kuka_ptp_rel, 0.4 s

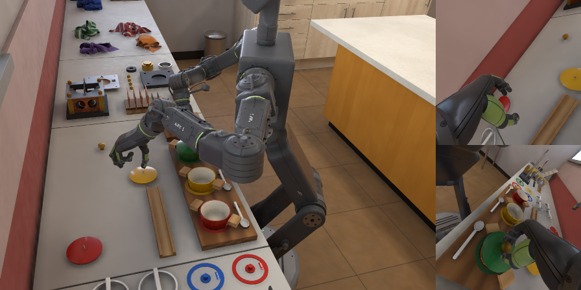R joints 45 34 -68 121 78 -74 -38, 272 -14 106, 0 -1 -100, -39 92 -1, 20, tips 15 29 124, 23 64 125, 6 65 125, -10 43 56, -22 41 51. L joints 70 90 -72 134 60 -63 52, 389 332 228, 0 1 -100, -100 0 0, 52, tips 15 -14 124, 24 -81 126, 6 -80 125, -10 -40 66, -22 -39 60. Torso joints 458. Base. Camera 70 1233 936, 6 -83 -56, -99 -10 4

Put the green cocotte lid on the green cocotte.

R: PTP_REL {A1 -0.03, A2 0.08, A3 0.01, A4 0.10, A5 -0.01, A6 0.02, A7 0.01}
R: GRIP(38.7)
R: SET_thumb({thumb_x -1.1, thumb_y -19.5, thumb_z 2.3})
R: SET_index({index_x 1.3, index_y 16.8, index_z 1.3})
R: SET_middle({middle_x -0.1, middle_y 15.4, middle_z 1.2})
R: SET_ring({ring_x 0.1, ring_y -1.2, ring_z 2.1})
R: SET_little({little_x -0.3, little_y -1.0, little_z 1.0})
L: PTP_REL {A1 -1.27, A2 -15.01, A3 -0.43, A4 -4.27, A5 -7.24, A6 -6.65, A7 6.85}
L: GRIP(42.7)
L: SET_thumb({thumb_x 0.6, thumb_y -0.2, thumb_z -0.4})
L: SET_index({index_x -0.5, index_y 2.8, index_z -0.5})
L: SET_middle({middle_x 0.0, middle_y 1.7, middle_z 0.5})
L: SET_ring({ring_x 0.1, ring_y -0.8, ring_z 0.4})
L: SET_little({little_x 0.6, little_y -0.6, little_z -0.2})
